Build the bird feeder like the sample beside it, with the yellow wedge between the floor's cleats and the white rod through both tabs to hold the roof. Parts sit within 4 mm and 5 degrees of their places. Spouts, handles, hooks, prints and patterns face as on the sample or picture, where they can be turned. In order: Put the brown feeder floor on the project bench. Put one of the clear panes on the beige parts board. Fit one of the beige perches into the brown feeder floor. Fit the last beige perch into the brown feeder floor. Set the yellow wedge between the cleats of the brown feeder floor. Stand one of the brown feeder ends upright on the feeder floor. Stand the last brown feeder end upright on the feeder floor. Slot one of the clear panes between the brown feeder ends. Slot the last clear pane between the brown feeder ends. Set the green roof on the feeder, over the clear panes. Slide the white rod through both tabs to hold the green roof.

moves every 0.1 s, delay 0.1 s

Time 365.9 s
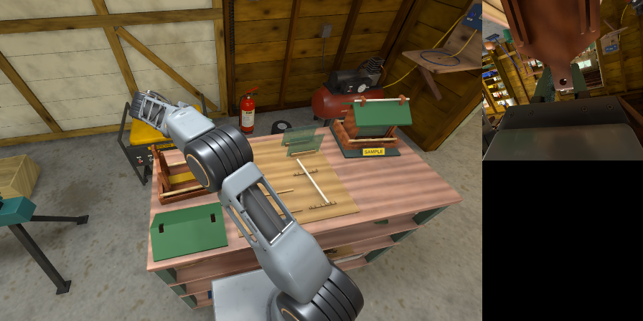C548 R476615388584552519485488598029e491574317 E488548

R488520514495491490500
R492526510496494494500
R496525506498496497500
R499518502
R500509499
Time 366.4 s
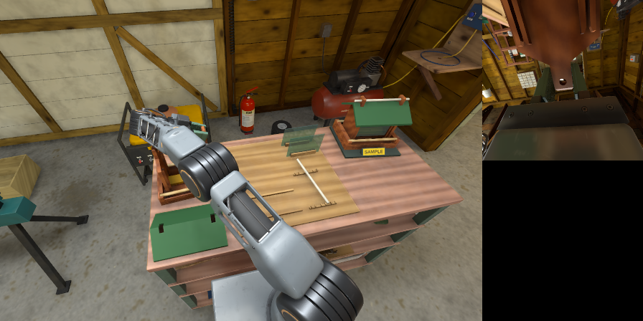C548 R471626394587542526472498596029e485589321 E488548

hold
hold
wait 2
R500501500
R499504500500501499500
R498506499
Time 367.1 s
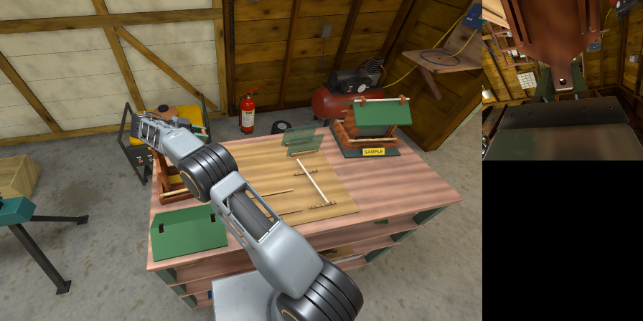C548 R471628394587542526473498596029e485590322 E488548

R498506499
R499505499
R500505500499500500500
R500506500
R500506500
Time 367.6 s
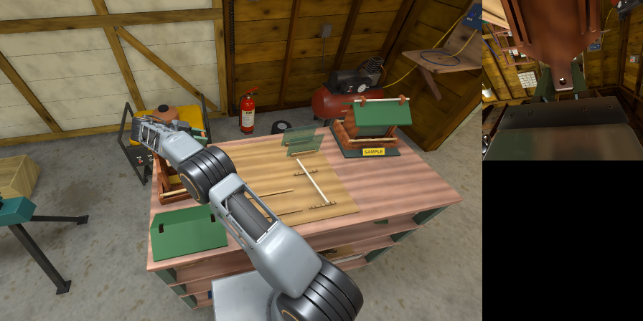C548 R470631394588541525473499596029e484592322 E488548

R501506500
R501507500
R501508500
R500509500
R500510501
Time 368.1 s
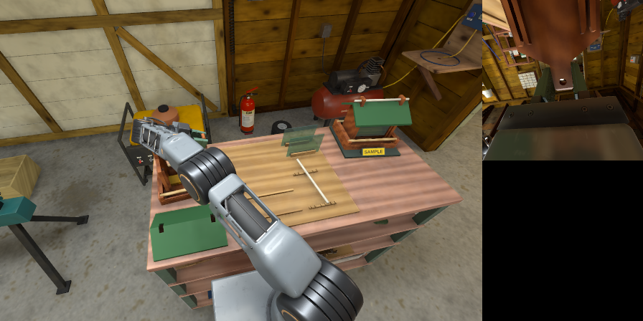C548 R470633394588541525473499596029e483593323 E488548

R501511501
R501510501
R501510500
R501512500
R501514500
hold
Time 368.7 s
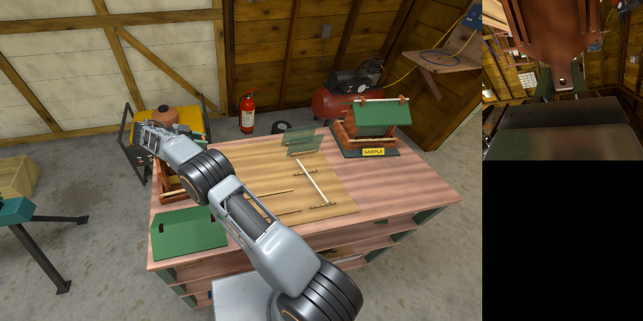C548 R470635394588541525473499596029e483595323 E488548

R501515501
hold
hold
R502511501
R502507501
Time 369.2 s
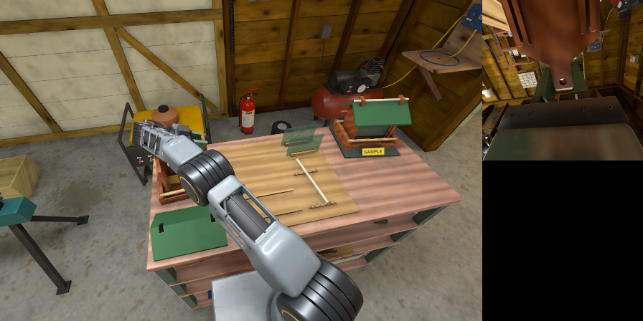C548 R469635394588541525473499596029e483596323 E488548

R502502501
R502499501
R501498501
hold
hold
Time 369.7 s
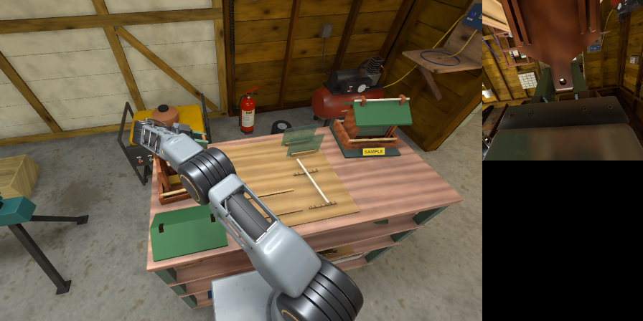C548 R470634394588542525473499596029e483594322 E488548

hold
R501499499500500500510
hold
hold
hold
hold
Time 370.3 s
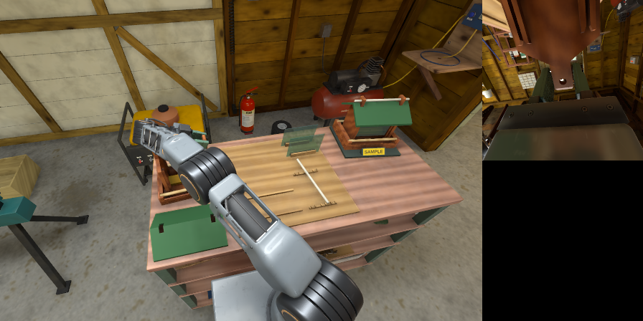C548 R470634394587542525473499596038e484593322 E488548

hold
hold
R500500500
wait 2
R496496499
R491491497500500500482
R484484496
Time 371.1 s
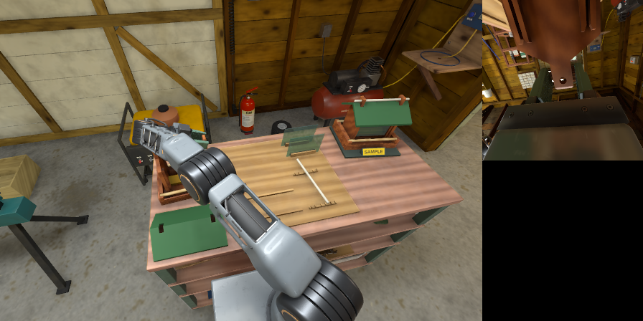C548 R470634394588542525473499596039e483594322 E488548

R483480497500501501500
R496478503499501503500
R514479511499501505500
R532481518499501506500
R543488521498501507500
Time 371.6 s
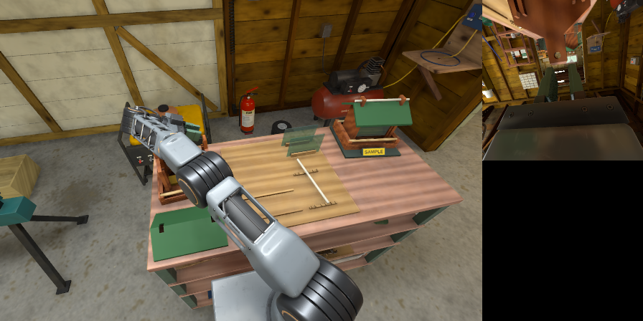C548 R467624394586545523474499597021e483595323 E488548

R549493522498501508500
R552497522498501508500
R553500521498500507500
R552502519498500507500
R552504518499501507500
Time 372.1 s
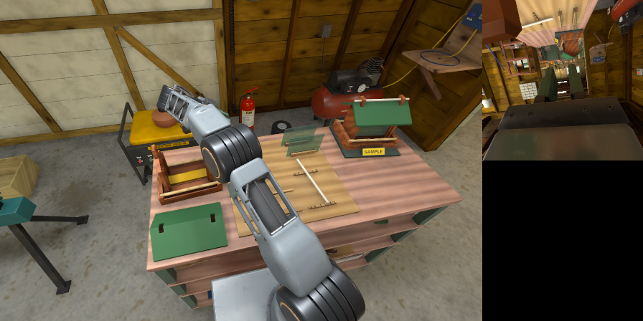C548 R492620405580557520476499597021e498578326 E488548

R552506517499501507500
R552509516498501507500
R552509515498501507500
R552512514498501507500
R552513514499500507500
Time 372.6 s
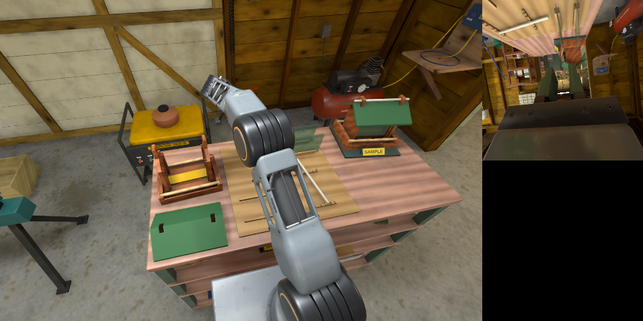C548 R520624414572567517477499597021e513572329 E488548

R552515512499500507500
R552515511499501507500
R551518510498501507500
R551520510498501507500
R550522509498500507500
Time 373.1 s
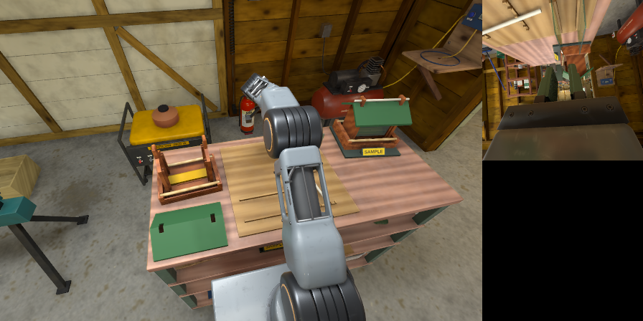C548 R547632420563577514479499598021e527573333 E488548

R549524507499500508500
R543525505499501507500
R536524504499501505500
R522520503
R511515501500500501500
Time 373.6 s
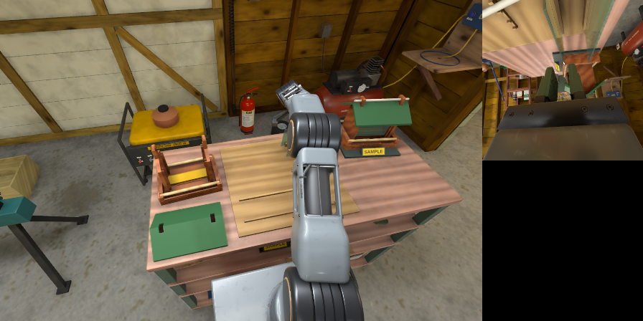C548 R571645424553584511480500598021e540580338 E488548

R503507500
R501503500
R500500500
hold
R500500500
